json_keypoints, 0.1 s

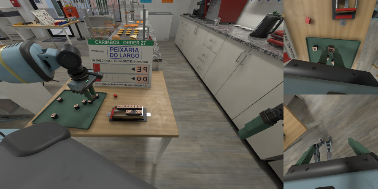R 400 -220 214, 0 0 -100, 0 -100 0, 110. L 411 405 93, 1 1 -100, -99 -16 -1, 19. Base. Camera 209 33 446, 64 29 -71, 41 -91 0
{"right": {"points": [400.3, -219.2, 334.0, 399.9, -154.6, 213.7, 399.9, -284.6, 214.2]}, "left": {"points": [409.8, 404.1, 212.6, 391.9, 402.3, 92.4, 430.5, 408.4, 92.9]}, "base": [0.0, 0.0, 0.000]}

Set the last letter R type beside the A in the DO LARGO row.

{"right": {"points": [400.6, -219.4, 334.2, 400.3, -154.7, 214.1, 400.4, -284.7, 214.4]}, "left": {"points": [413.3, 336.7, 212.4, 398.1, 332.4, 92.3, 430.1, 340.9, 92.6]}}
